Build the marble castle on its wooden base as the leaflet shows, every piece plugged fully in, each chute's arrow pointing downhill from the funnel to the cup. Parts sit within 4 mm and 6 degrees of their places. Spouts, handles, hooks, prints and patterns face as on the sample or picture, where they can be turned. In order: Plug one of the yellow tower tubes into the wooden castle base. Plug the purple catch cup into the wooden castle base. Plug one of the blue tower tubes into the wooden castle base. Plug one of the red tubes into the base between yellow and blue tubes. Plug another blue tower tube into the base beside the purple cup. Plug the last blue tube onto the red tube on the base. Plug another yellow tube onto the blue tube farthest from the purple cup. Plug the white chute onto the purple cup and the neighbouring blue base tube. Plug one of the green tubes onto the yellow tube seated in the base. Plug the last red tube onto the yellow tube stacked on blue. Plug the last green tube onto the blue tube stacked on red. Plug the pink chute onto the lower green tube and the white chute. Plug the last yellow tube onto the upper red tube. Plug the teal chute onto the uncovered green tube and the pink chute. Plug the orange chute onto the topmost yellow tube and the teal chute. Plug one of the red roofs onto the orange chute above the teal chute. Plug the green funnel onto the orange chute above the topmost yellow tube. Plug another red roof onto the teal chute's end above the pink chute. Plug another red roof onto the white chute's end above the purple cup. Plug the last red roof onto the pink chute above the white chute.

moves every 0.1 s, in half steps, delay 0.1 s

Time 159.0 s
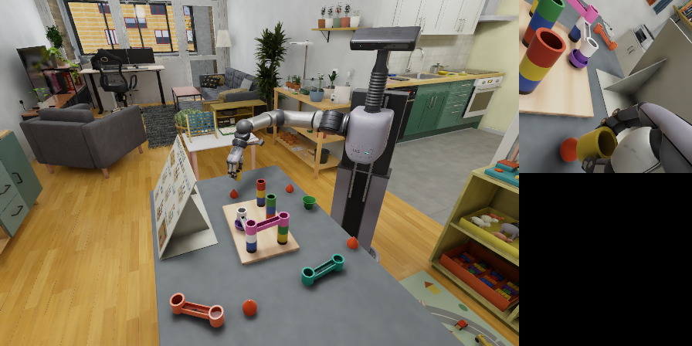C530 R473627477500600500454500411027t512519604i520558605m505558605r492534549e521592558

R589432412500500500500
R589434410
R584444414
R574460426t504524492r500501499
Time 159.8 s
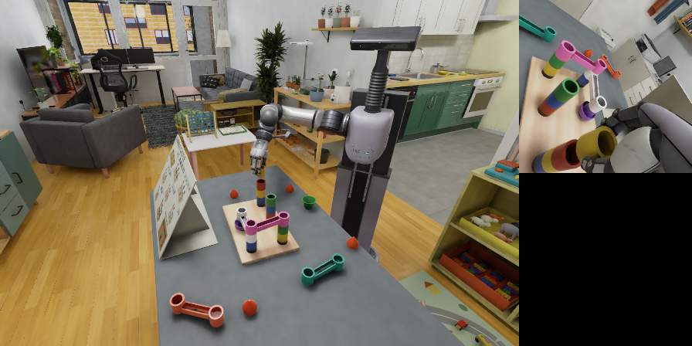C530 R496612456500600500454500411027t514519604i520559605m505558605r492535547e515581545

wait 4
R497502495
hold
hold
hold
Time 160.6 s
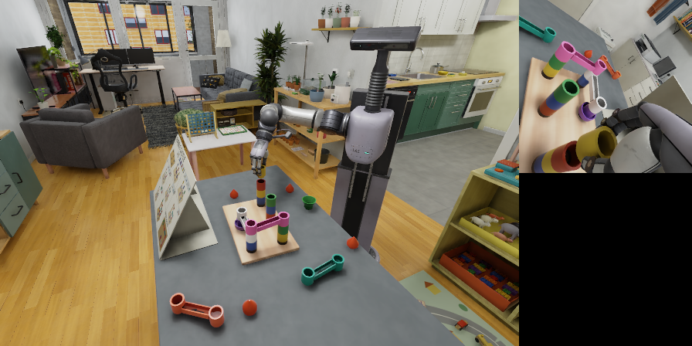C530 R496611456500600500454500411027t514519604i520559605m505558605r492535547e515581545

R503510499499500502500
R502518501497500501500
R501528503
R500530500
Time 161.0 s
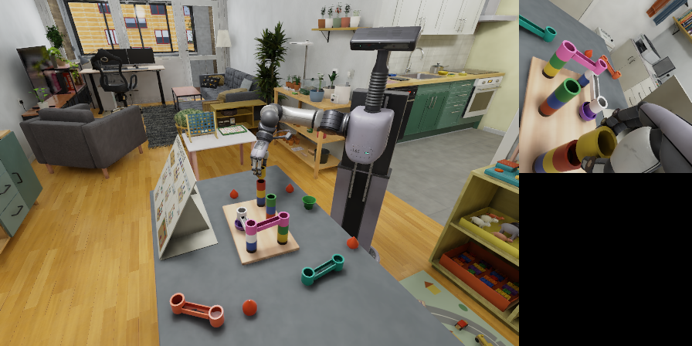C530 R496613456500600499454499411027t514519604i520559605m505558605r492535547e515582546

R501530498
R501528496
R499526496
R499526496
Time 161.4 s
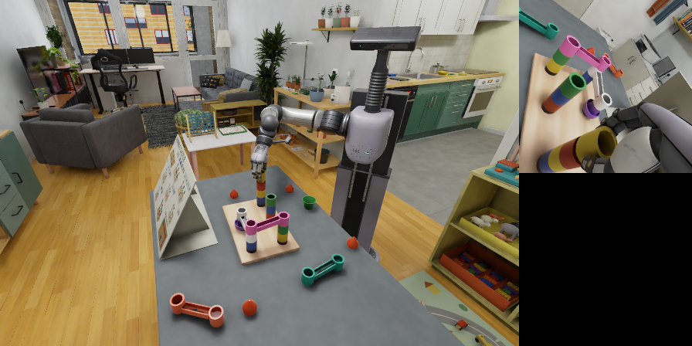C530 R496617456499600499454499411027t514519604i520559605m505558605r492535547e515583547

R499528496
R499530496t502524493r500501500
R499526496
hold
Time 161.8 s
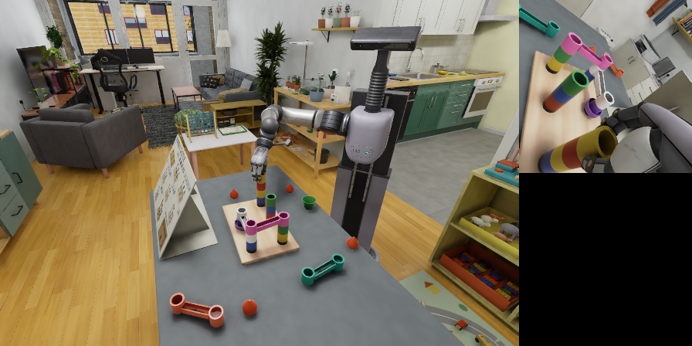C530 R496619456499600498454498411027t513519604i520559605m505558605r492536547e515584547

hold
R499516496t501519495i499490497m500491497
R499510496t500507499i500497499m500497499
R499508496t500499500i500501500m500501500
R499506496t500498500i500502500m500502500
R501500496t500497499i500503500m500504500
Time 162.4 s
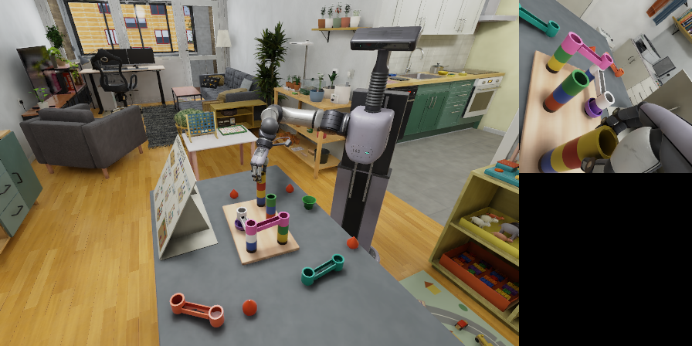C530 R496620456499600498454498411029t513518604i521559605m505558605r492536547e515584547

R501490496t500497500i500504500m500505500
R502470494t500492500i499509500m500509500r500499504
R500454487500498500500r500497505
R501446460500492500500t500495500r500498506
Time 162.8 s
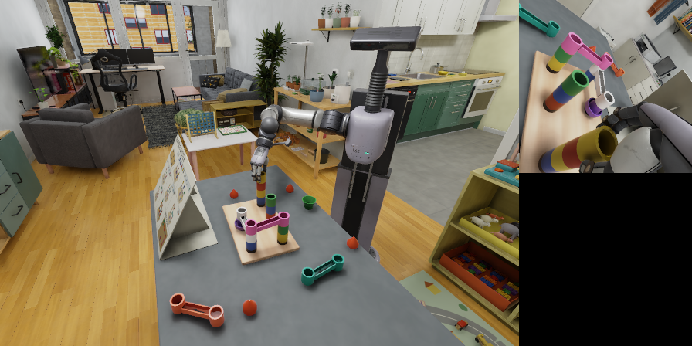C530 R496618456500600499454499411039t513513604i520565605m505564605r492536547e515584547

R503450429502482501500r500499505
R505470398502474501500e484472446
R504492381502470501500r500500502
R503512377500470500500
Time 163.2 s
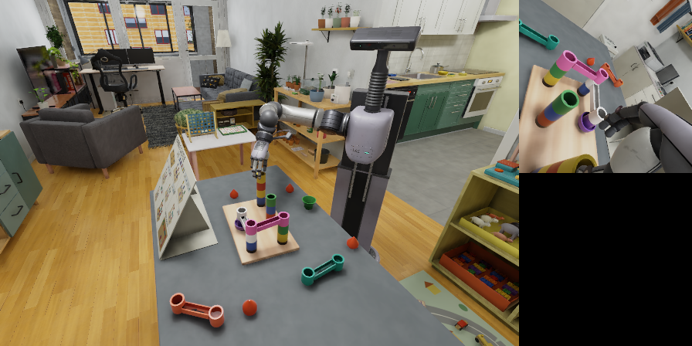C530 R497610448499600499461499408048t513509604i520570605m505569605r492534554e513577538

R505518379500470500500t500501500
R503520396500474500500
R503518415500478500500
R501514446
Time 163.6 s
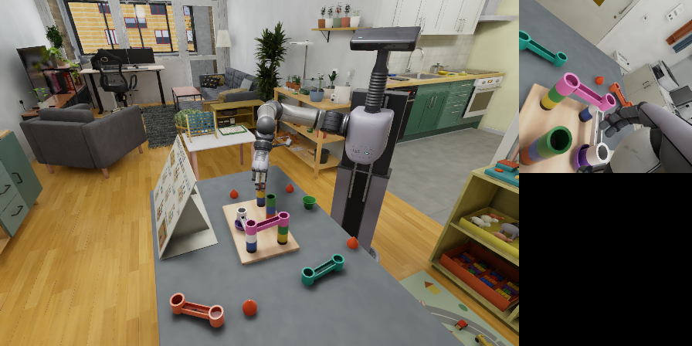C530 R498612427500600500478500402048t513509604i520570605m505569605r492534555e512572518

R501508471
hold
hold
hold
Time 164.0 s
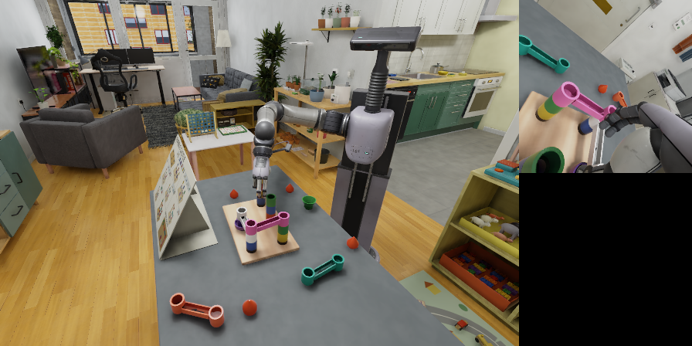C530 R499613423500600499482499402048t513509604i520570605m505569605r492534555e512572515

B498499505
B495495517
B491491535
B487486551
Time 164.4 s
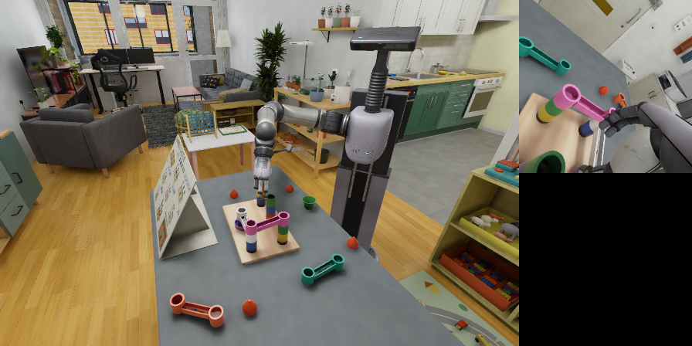C530 R500613421500600499484499401048t513509604i520570605m505569605r492534555e512572514

B484483563
R499502496 B483482568
B484483567
B486485559
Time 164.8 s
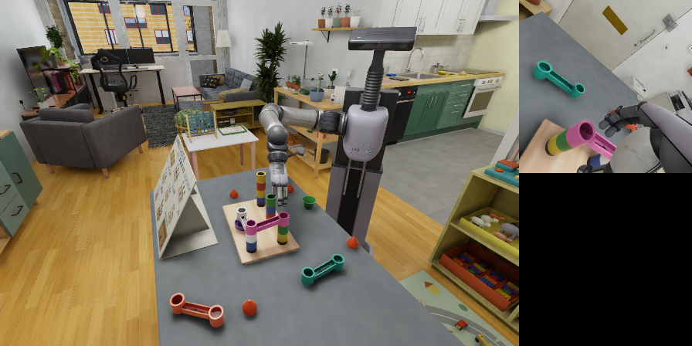C530 R515613411500600499501499400048t513509604i520570605m505569605r492534555e511572504

B489488547
B493493529
B497497511
hold
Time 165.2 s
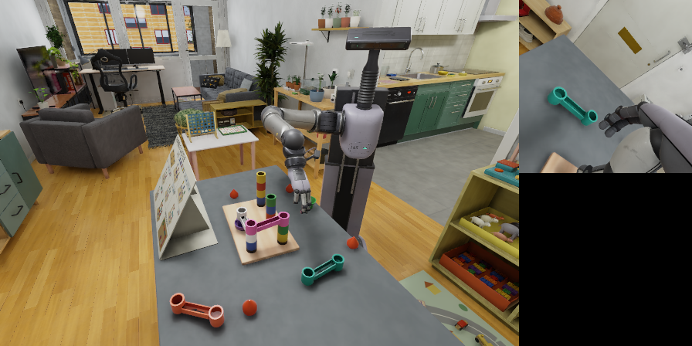C530 R528613403500600499515499401048t513509604i520570605m505569605r492534555e512572495

hold
hold
hold
hold
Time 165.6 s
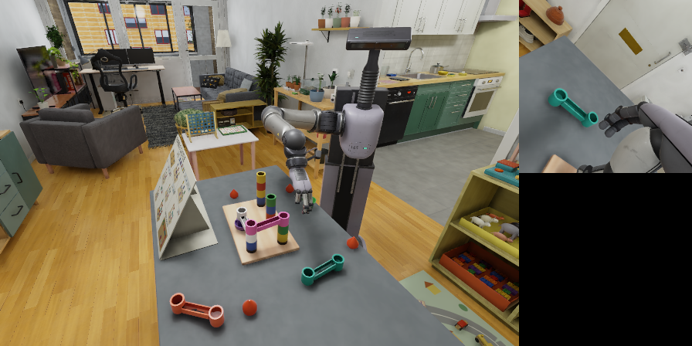C530 R529613403500600499515499401048t513509604i520570605m505569605r492534555e512572495

hold
hold
R510516478500494500500t500502500i500498500m500499500
R518532458500488500500t500504500
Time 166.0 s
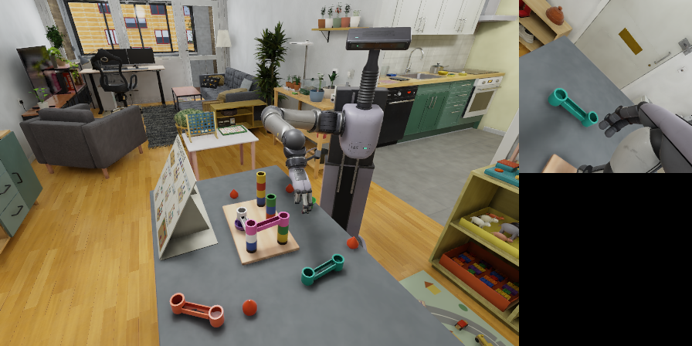C530 R528613403500600499515499401048t513509604i520570605m505569605r492534555e511572495

R527552431502482501500t500512499i500494500m500495499r500500499
R533564414502478501500t500503500i500498500m500499500r500500501
R537572403502474501500t500510499i500494500m500495500r500500499
R538576399500472500500t500496501i500500501m500500501r500500501
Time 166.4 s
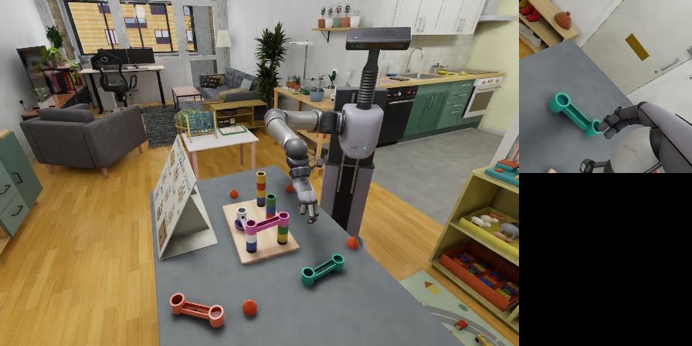C530 R532619395500600500523500403036t513517604i520566605m505566604r492534555e515574486

R536578398500472500500
R533580401499474502500i500502500
R527574414497480501500
R519566432497486501500
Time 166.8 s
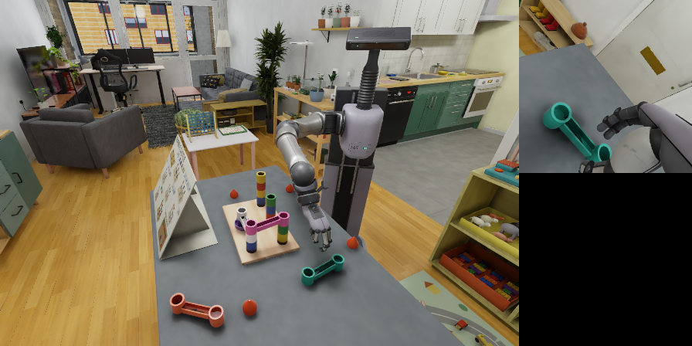C530 R539631380500600501538500408039t513514605i520565606m505566605r492534556e528582470

R509544454
R501524473
R497510484
hold
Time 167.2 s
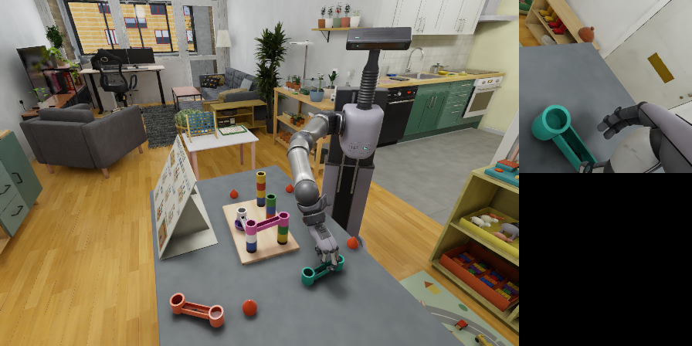C530 R542639372500600500544500410040t513513605i520566605m505566605r492534556e538589462

hold
R499516491502498501500t500505500i500496500m500496500
R501530492t500506500i500495500m500495500
R501542492t500506500m500495500
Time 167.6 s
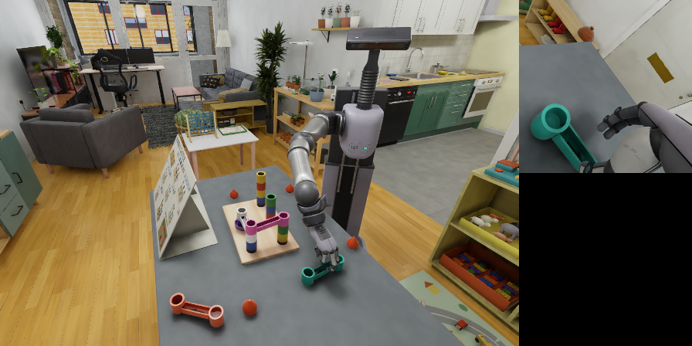C530 R542640372500600499544500410039t513514605i520565605m505565605r492534556e538589462

R499548491t500505500i500495500m500495500
R497544491t500505500i500496500m500495500
R497536491t500504500i500496500m500495500
Rt500505500i500496500m500495500
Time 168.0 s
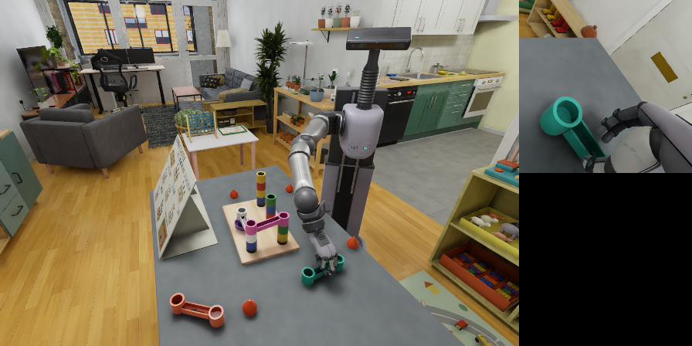C530 R542646373500600500545500411025t513521605i520558605m505558605r492534556e539592461

Rt500505500i500496500m500495500
Rt500500499i500495500m500499500
Rt500504499i500499500m500499499
Rt500510497i500498499m500496498r500500499
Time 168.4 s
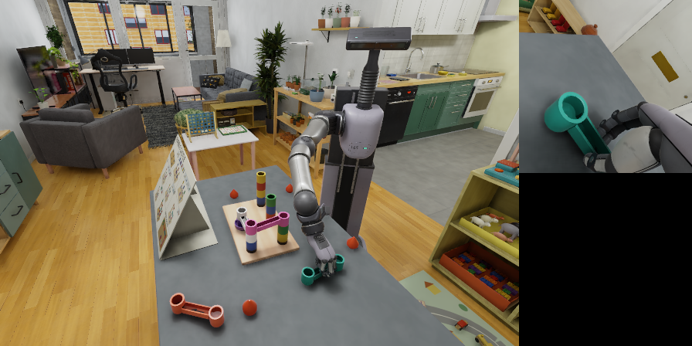C530 R542648373500600500545500410019t513523605i520555606m505555606r492534556e540593461

Rt501516496i499496499m500494498r500500497
Rt501516495i499494498m500493497
R499506489
Rt501514496i499493498r500500498
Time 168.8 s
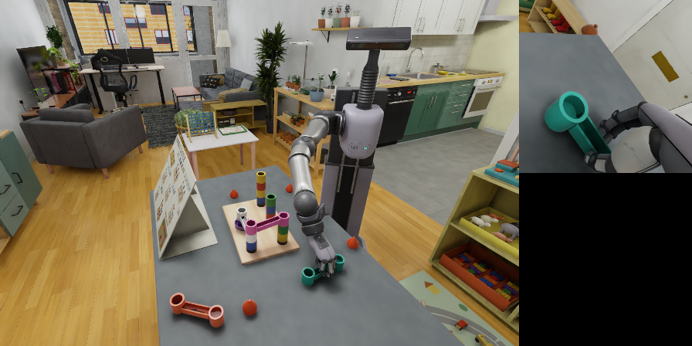C530 R542648373500600500545500410017t513525604i520555605m506555605r492534553e540594461

Rr500500498
R498506489r500500498
hold
Rm499493498r500500498
hold
